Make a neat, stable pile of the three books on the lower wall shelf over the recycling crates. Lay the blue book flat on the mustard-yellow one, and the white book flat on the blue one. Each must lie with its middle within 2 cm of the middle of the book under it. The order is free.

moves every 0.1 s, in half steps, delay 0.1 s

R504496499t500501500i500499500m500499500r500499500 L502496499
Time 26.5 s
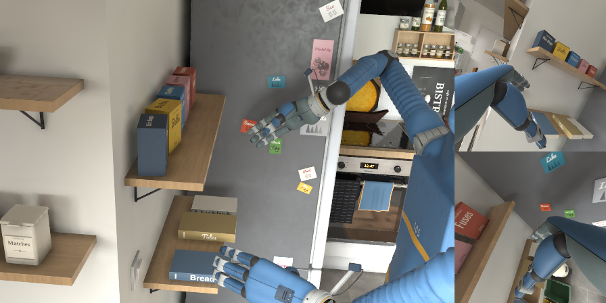C523 R536652664421551466484537591154t526483696i537667699m507668700r478668694e664598736 L528691518478542588593537505154t526517696i537333699m507332700r478331694e621598410

R508490493503500501500t500509502i500491501m500491500r500491500e487496494
R515476482506500500500t500503501i500498501m500498500r500493500e478492490
R528458464513500500500t500513503i500492502m500494500r500491500e471468476 L504498499
R537440444519500500500t500505500i500495500m500495500r500496500e461442458
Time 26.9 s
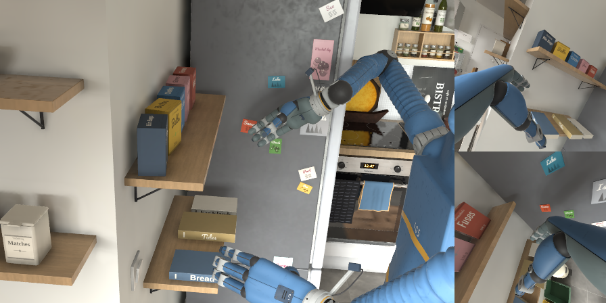C523 R537650662421552467484535592150t526488698i537663700m507663700r478661694e663598736 L528691518478542588593537505154t526517696i537333699m507332700r478331694e622598410

R537440421524500503500i500497500m500495500e448412431
R529450402528500502500i500503498m500496500r500499500e433390402
R515472390528500502500i500502499m500499500e418382377
R499498387528498502500t500508501i500496500m500497500e405394361
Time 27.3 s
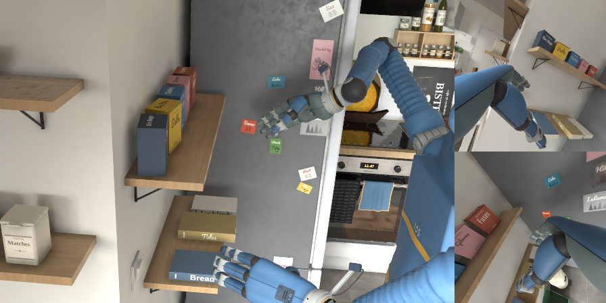C523 R543640647420556477485518597138t527494698i537658700m507657700r478657694e652578719 L528691518478542588593537505154t526517696i537333699m507332700r478331694e621598410

R485520387525498500500t499500500i500498500m500499500e394418354
R473542391521498501500t500499500 L503496501
R465554398519498500500
R461566405517496501500
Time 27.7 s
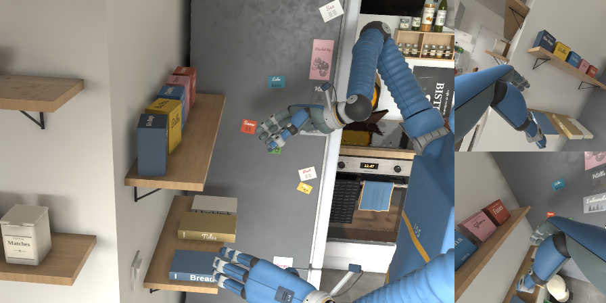C523 R539646627420558487486503599136t526494698i537656700m507656700r478657694e633564690 L528691517478542588593537505154t526517696i537333699m507332700r478331694e621598410

R455570414515496501500
R453576420513496502500
R451580426511498501500
R450584430511498501500e404552390 L503496503
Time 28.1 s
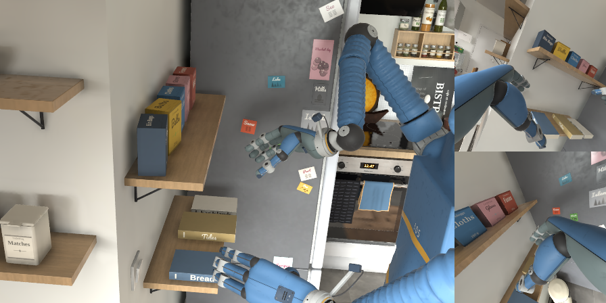C523 R529660611419559493486493599136t526494698i537656700m507656700r478657694e614566664 L528691517478542588593537505154t526517696i537333699m507332700r478331694e622598410

R447586435511498501500
R447588441511496501500
R446590444509496501500
R446592450509498501500
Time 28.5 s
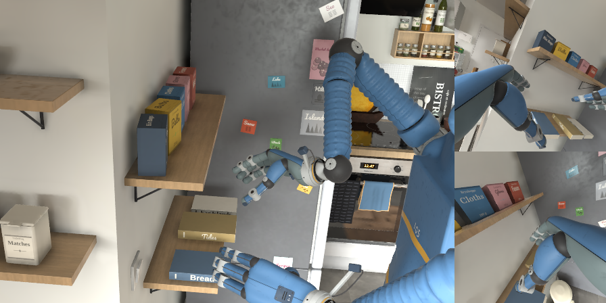C523 R519677599419559497486485598136t526494698i537656700m507656700r478657694e600577645 L528691517478542588593537505154t526517696i537333699m507332700r478331694e622598410

R445594453507498502500
R445596459509498501500
R444596463506498500500
R444598470506498500500
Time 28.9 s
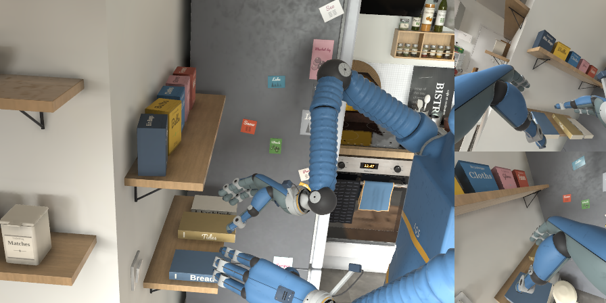C523 R508695590419559501486479597136t526494698i537656700m507656700r478657694e590592629 L528691517478542588593537505154t526517696i537333699m507332700r478331694e622598410

R444594476506498500500
R452584482e460600467
R463566489504498501500e467586483
R476546497e477566493
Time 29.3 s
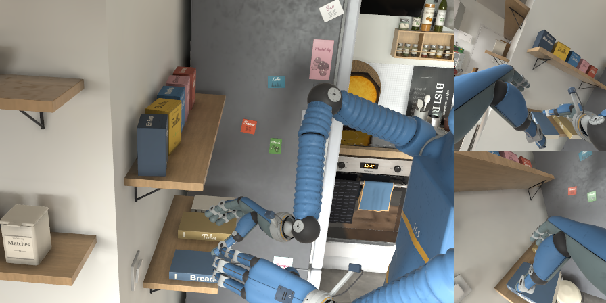C523 R498712586419559504486475596136t526494698i537656700m507656700r478657694e583609621 L528691517478542588593537505154t526517696i537333699m507332700r478331694e622598410

R485526500
hold
R499498504
R501496504500498500500
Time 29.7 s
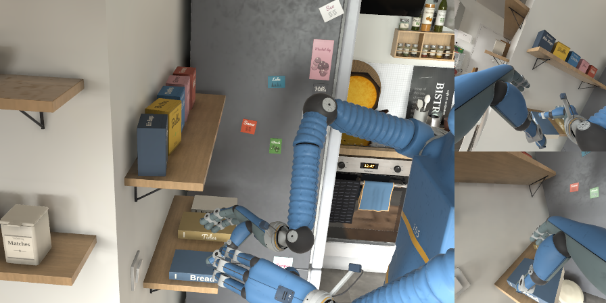C523 R496715585419559503486475596136t526494698i537656700m507656700r478657694e582613620 L528691517478542588593537505154t526517696i537333699m507332700r478331694e622598410

hold
hold
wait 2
R504494505
R506494506
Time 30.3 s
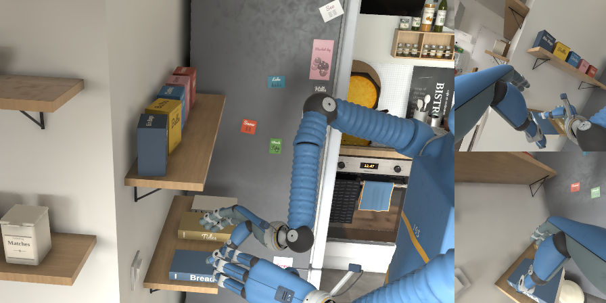C523 R496716585419559503485474595136t526494698i537656700m507656700r478657694e582613620 L528691517478542588593537505154t526517696i537333699m507332700r478331694e622598410

hold
hold
hold
R495512504
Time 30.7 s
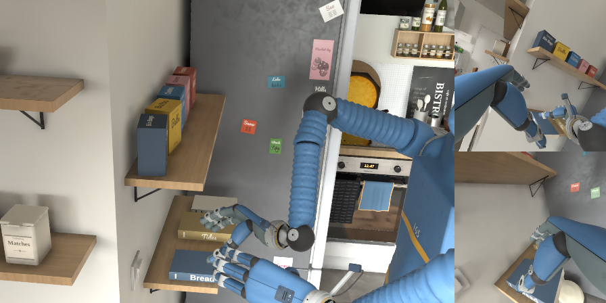C523 R497715586419559503485474596136t526494698i537656700m507656700r478657694e582612621 L528691517478542588593537505154t526517696i537333699m507332700r478331694e622598410

R489530504
R481550506
R477560507
R479556507
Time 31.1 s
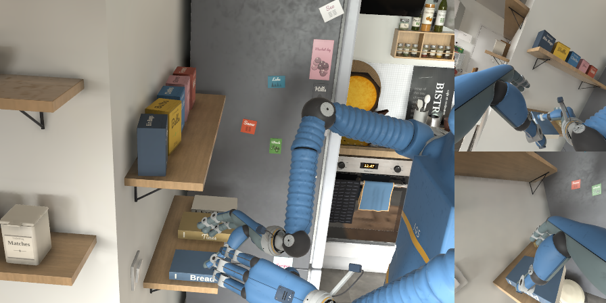C523 R493723586419559503485474596136t526494698i537656700m507656700r478657694e580619619 L528691517478542588593537505154t526517696i537333699m507332700r478331694e622598410

R485546505
R489538504498500501500
R490534503
R492530502
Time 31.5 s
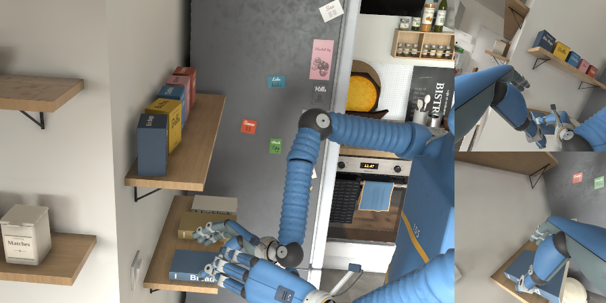C523 R490732587419559503485475596136t526494698i537656700m507656700r478657694e578626618 L528691517478542588593537505154t526517696i537333699m507332700r478331694e622598410

R494522502
R499512503500500500500
hold
hold
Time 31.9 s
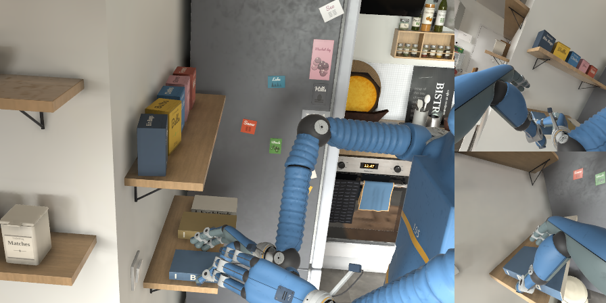C523 R489735587419558503486475596136t526494698i537656700m507656700r478657694e578629617 L528691517478542588593537505154t526517696i537333699m507332700r478331694e622598410

R503496503
hold
Rt502508500r500492501
Rt503520502r498489501
Rt503523503r498489501
Rt503522502r499489501
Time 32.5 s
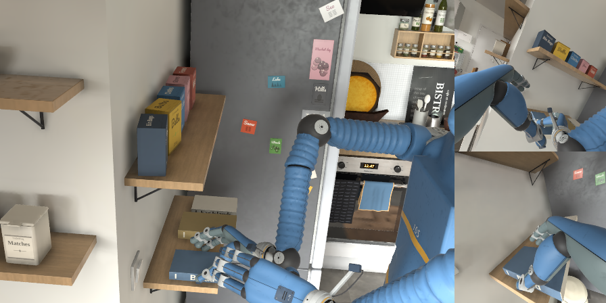C523 R489735587419559503485475596129t528501698i537656700m507656700r478651694e578629617 L528691517478542588593537505154t526517696i537333699m507332700r478331694e622598410

Rt503522501r500489500
Rt503523500r500489500
Rt500521500
Rt498518500r502488501
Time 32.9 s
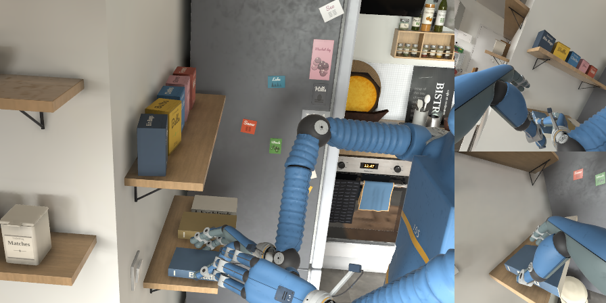C523 R488735587419559503485474595116t534514701i537656700m507656700r474650694e578629617 L528691517478542588593537505154t526517696i537333699m507332700r478331694e622598410

Rt496515500
hold
hold
R503480503503496501500
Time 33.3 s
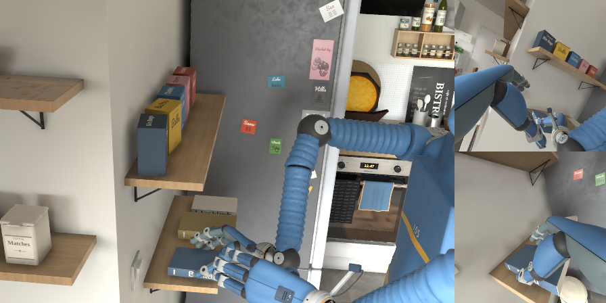C523 R489735587419559504486474596115t533515701i537656700m507656700r474651694e578629617 L528691517478542588593537505154t526517696i537333699m507332700r478331694e622598410

R504464505504492501500
R503442516506490500500
R505434528508490499500
R507436542
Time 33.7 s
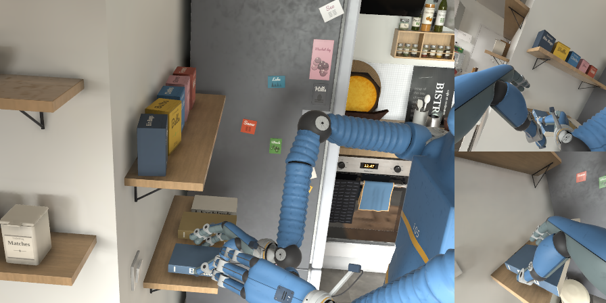C523 R489730588419558502481471594116t532515701i537656700m507656700r474651694e579622620 L528691517478542588593537505154t526517696i537333699m507332700r478331694e622598410

R508448550
R506464544
R504478532
hold
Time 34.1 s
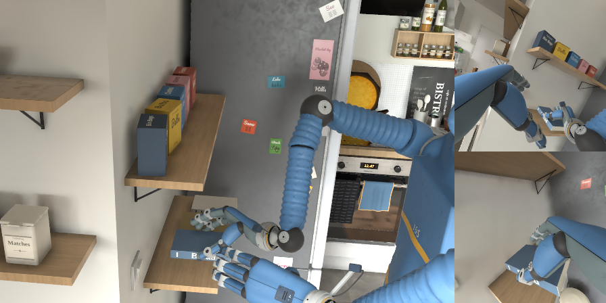C523 R489721596419559500478470593116t532515701i537656700m507656700r474651694e580614626 L528691517478542588593537505154t526517696i537333699m507332700r478331694e622598410

hold
hold
hold
R503492503
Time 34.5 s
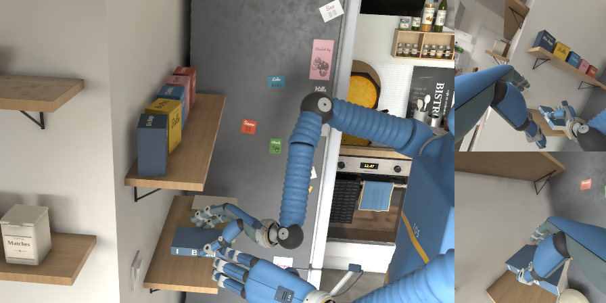C523 R489721596419559501479470593116t532515701i537656700m507656700r474651694e580614626 L528691517478542588593537505154t526517696i537333699m507332700r478331694e622598410

R504494507
R505494523
R506496544
R508494577
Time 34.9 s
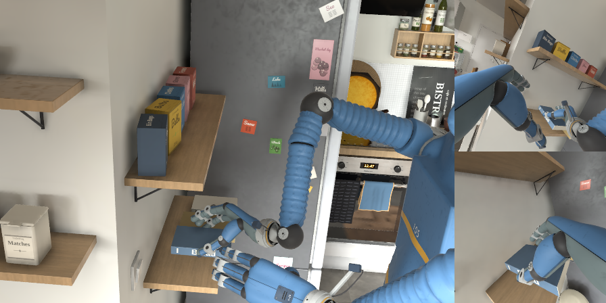C523 R489721597419558501479470593116t532515701i537656700m507656700r474651695e580613627 L528691517478542588593537505154t526517696i537333699m507332700r478331694e622598410

R510494602
R514494622
R514494628499502498500
R515494632
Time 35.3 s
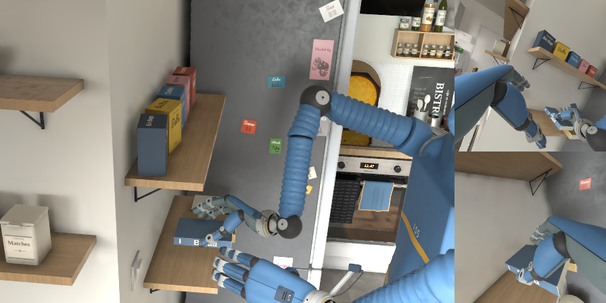C523 R491721617419558500479470593116t532514701i537656700m507656700r474651695e582608642 L528691517478542588593537505154t526517696i537333699m507332700r478331694e622598410

R512494629
R512498614
R510504596
R508514563
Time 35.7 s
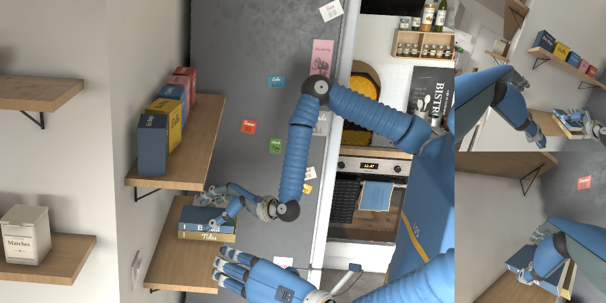C523 R492721637419559500478471593116t532515701i537656700m507656700r474651695e584605654 L528691517478542588593537505154t526517696i537333699m507332700r478331694e622598410

R505522534
R505526509
R504520501500504500500
hold
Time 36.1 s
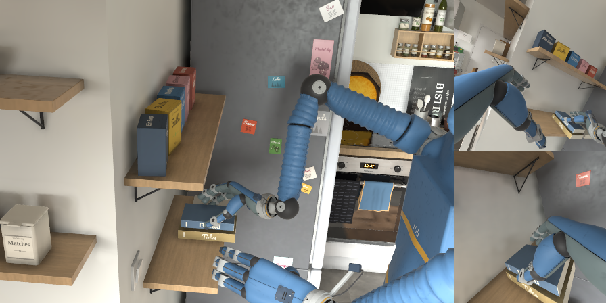C523 R493726645419559501479470593116t532515701i537656700m507656700r474651695e583609658 L528691517478542588593537505154t526517696i537333699m507332700r478331694e622598410

hold
R503496503
R503496503
R503496503
R503498503t498511500r502490501
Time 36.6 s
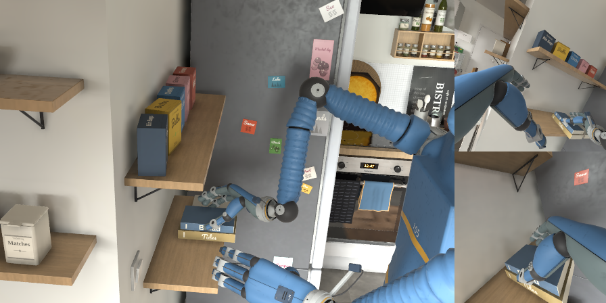C523 R493727645419559501480471594117t533514701i537657700m507656700r474652694e583609658 L528691517478542588593537505154t526517696i537333699m507332700r478331694e622598410

Rt499504500r501497500
Rt500499500i500501500m500501500r500501500
Rt500498500i500503500m500503500r500502500
Ri500501500m500501500
Ri500498500
R504496501
R507482502
R511466501e507484510
R518442505
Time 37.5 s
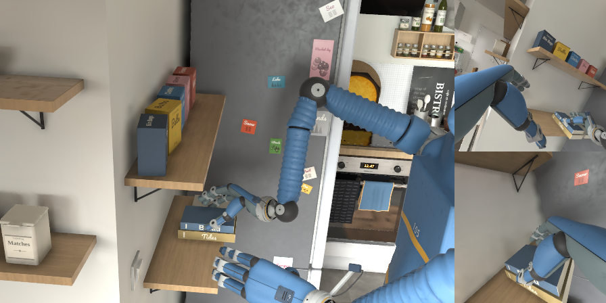C523 R493726645419559501480471593119t533512701i537656700m507657700r474653695e584607658 L528691517478542588593537505154t526517696i537333699m507332700r478331694e622598410

R526432515
R531442549498500501500t497490499i500501500r502504500
R530466587498502501500t495485498r503504499
R527490617496504499500t495485498i500501500r503504499
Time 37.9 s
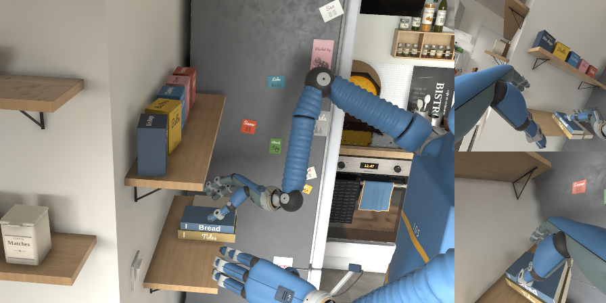C523 R497715650419559502480471594123t532507701i537656700m507657700r475655695e590598666 L528691517478541588593537505154t526517696i537333699m507332700r478331694e622598410

R524502627t496490498
R524504627496506501500t498494499r501501500
R525504622498506501500
R524502606498506501500
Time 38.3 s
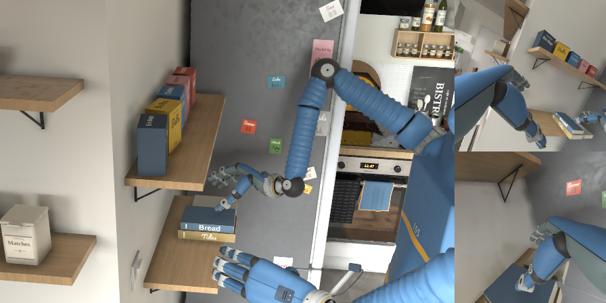C523 R501716672419559501482473595137t527494699i537657700m507657700r477658694e597596681 L528691518478542588593537505154t526517696i537333699m507332700r478331694e622598410

R520500588498506501500t499499500
R516500562
R510500543
R505498522
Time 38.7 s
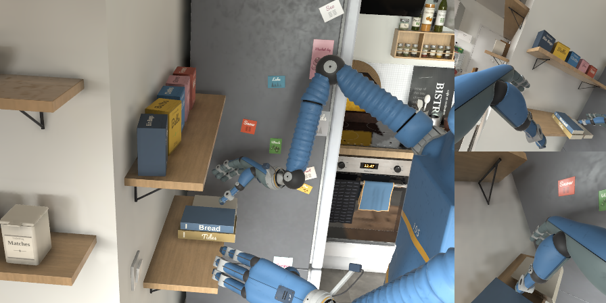C523 R504717687419559502483475595139t526492698i537657700m507657700r477658694e602596690 L528691517478542588593537505154t526517696i537333699m507332700r478331694e622598410

hold
hold
hold
hold
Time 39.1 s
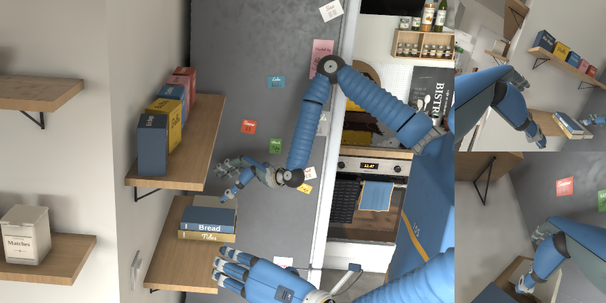C523 R504717689419559503484474595139t526492698i537657700m507657700r477658694e602596690 L528691517478542588593537505154t526517696i537333699m507332700r478331694e622598410

hold
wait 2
R502498499
hold
hold
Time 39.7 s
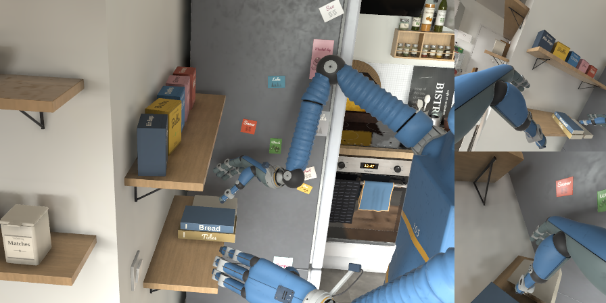C523 R504717689419559503485474595139t526492698i537657700m507657700r477658694e601596690 L528691517478542588593537505154t526517696i537333699m507332700r478331694e622598410

hold
R496510501t500502500i500497500m500496500r501496500
R488522502497502499500t500503500i500496500m500495500r501495500
R482542502i500496500m500495500
R482550502t500503500i500496500m500496500r500496500
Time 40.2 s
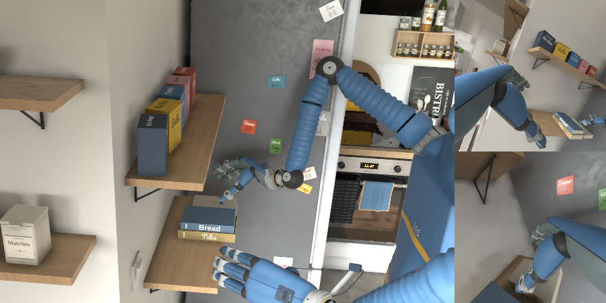C523 R503719689420560503485475596133t526495699i537653700m507653700r478654694e599599689 L528691517478542588593537505154t526517696i537333699m507332700r478331694e622598410

R486548502
R490538501t500503500
R492530502t500498500i500501500
R494526502t500502500i500499500m500499500
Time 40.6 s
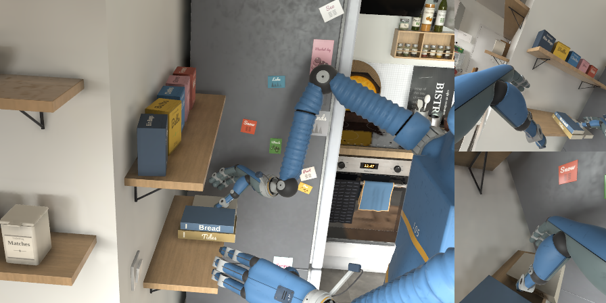C523 R499728689420560503485475596126t527498699i537650700m507651700r478651694e595607687 L528691517478542588593537505154t526517696i537333699m507332700r478331694e622598410

R494524502t500501500i500500499m499500500
R494524502i500499500m500499500
R494524502t500508501i500496501m500497500
R494518502t500499499i500499500m501500500
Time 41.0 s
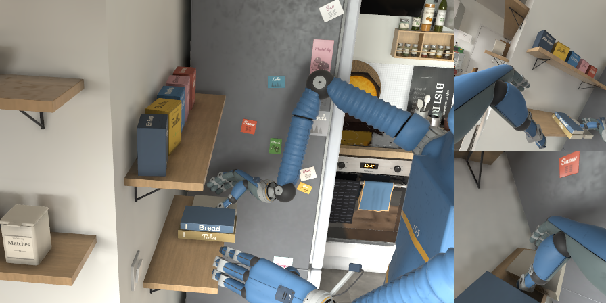C523 R498733689420560503485475596125t527499699i537650700m507650700r478651694e592611687 L528691517478542588593537505154t526517696i537333699m507332700r478331694e622598410

R498510501t500503500i500497500m500499500
Rt500497499i500503499m500502500
hold
hold
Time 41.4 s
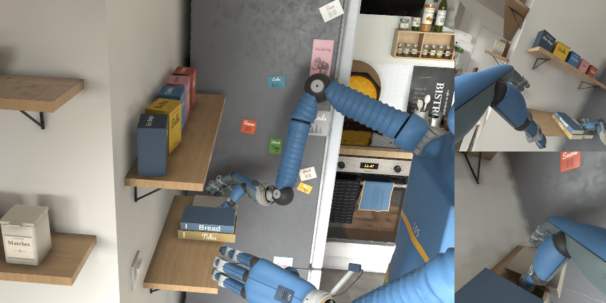C523 R497736689420560503485475596122t527501698i537648700m507649700r478651694e592613686 L528691517478542588593537505154t526517696i537333699m507332700r478331694e622598410

R503498501i500501500
Rt502511500r500491500
Rt503522502r498489501
Rt503522502r498489501
Rt502520501r499489500
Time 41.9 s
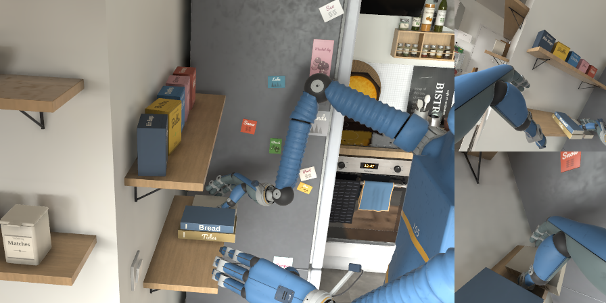C523 R497736689420560503485475596111t529513700i537650700m507650700r476643694e592613686 L528691517478542588593537505154t526517696i537333699m507332700r478331694e622598410

Rt502520501
Rt501520500
hold
Rt497516500r501488500
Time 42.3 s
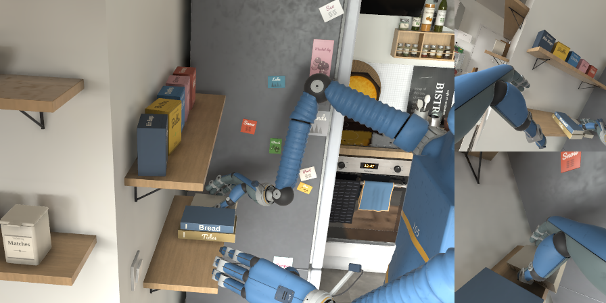C523 R497736689420560503485475596106t533519701i537650700m507650700r475645694e592613686 L528691517478542588593537505154t526517696i537333699m507332700r478331694e622598410

hold
Rt496514499
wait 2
R503478503503496501500
R503458503504494501500
R503432503506490500500
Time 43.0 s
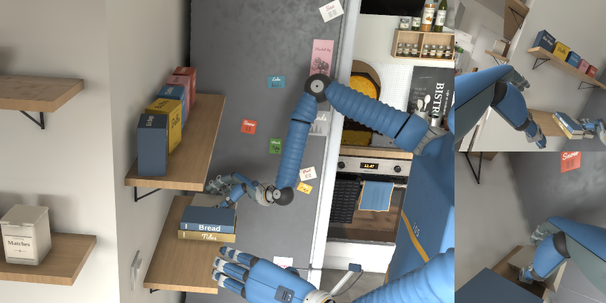C523 R497735689420560503484474595106t532519701i537650700m507650700r474644694e592611686 L528691517478542588593537505154t526517696i537333699m507332700r478331694e622598410

R503418501508490499500
R504412501506492500500
R503416501
R503434501
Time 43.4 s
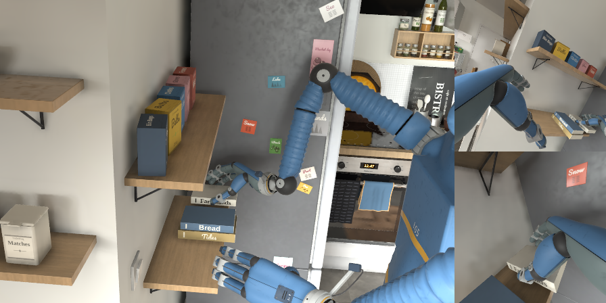C523 R497721689420560501478470593106t532519701i537650700m507650700r474644694e599598688 L528691517478542588593537505154t526517696i537333699m507332700r478331694e622598410

R501454502
R503476501
hold
hold
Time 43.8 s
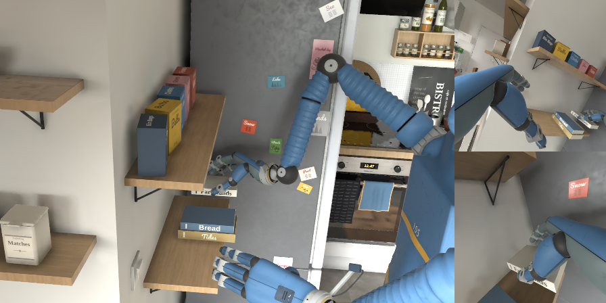C523 R497714689420560501478470593106t532519701i537650700m507650700r474644694e602594688 L528691517478542588593537505154t526517696i537333699m507332700r478331694e622598410

hold
hold
R503494482
R500494462
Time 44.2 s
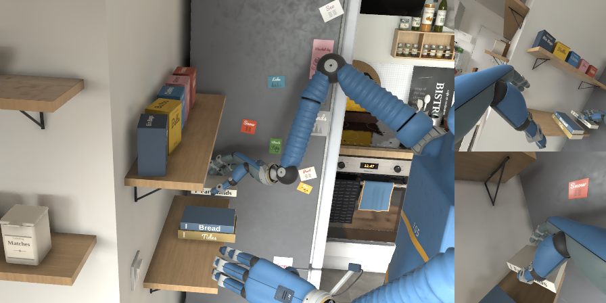C523 R497714689420560501479470593106t532519701i537650700m507650700r474644694e601594688 L528691518478542588593537505154t526517696i537333699m507332700r478331694e622598410

R496494430
R491496406
R489496388
R489496380
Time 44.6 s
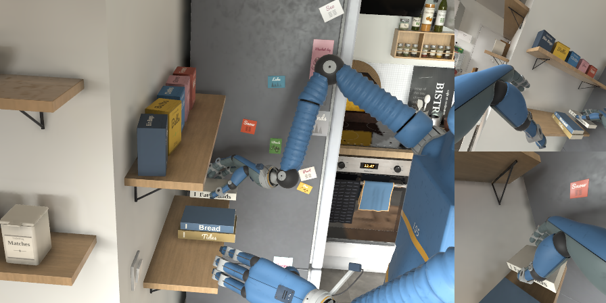C523 R496714679420560501479470593106t532519701i537650700m507650700r474644694e598595681 L528691518478542588593537505154t526517696i537333699m507332700r478331694e622598410

R490496379
R492496383
R495500399
R495508420
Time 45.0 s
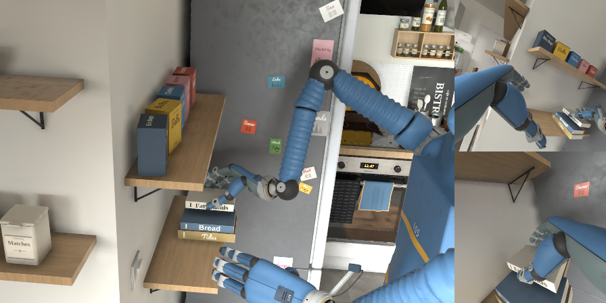C523 R494714654420560502480470593106t532519701i537650700m507650700r474644694e590597663 L528691517478542588593537505154t526517696i537333699m507332700r478331694e622598410

R497516453501498502500
R500526479
R501524497
R503518503
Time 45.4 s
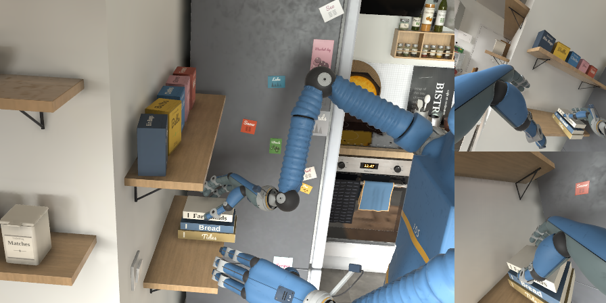C523 R492718645419559503480469593106t532519701i537650700m507650700r474644694e586602657 L528691517478542588593537505154t526517696i537333699m507332700r478331694e622598410

R505508503
hold
hold
hold
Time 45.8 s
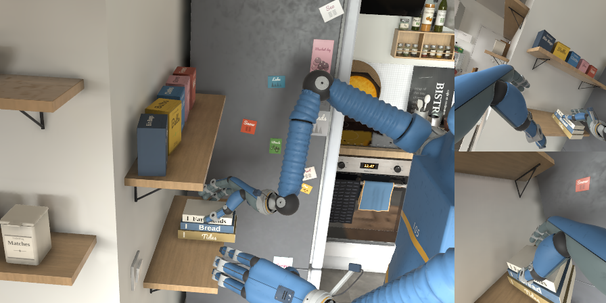C523 R493720645419559502480469593105t532519701i537650700m507650700r474645694e586603658 L528691517478542588593537505154t526517696i537333699m507332700r478331694e622598410

hold
R503498503t497510499r502491500
Rt499503500r501497500
R503498501500500500500t500499500i500501500m500501500r500501500
R503498501t499498500i500503500m500503500r500502500
Rt499497501i500504500m500504500r500503500
Rt499497501i500502500m500502500r500503500
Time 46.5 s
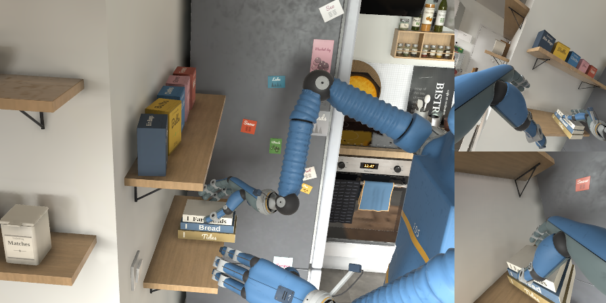C523 R493720645419559501479470593108t533518701i537651700m507651700r473646694e586603658 L528691517478542588593537505154t526517696i537333699m507332700r478331694e622598410

Ri500501500
Rt499494499r501505500
R503494503t497489498r503505500
R507484502t496486498i500499500r503504500
R511468503t496488498r503502500
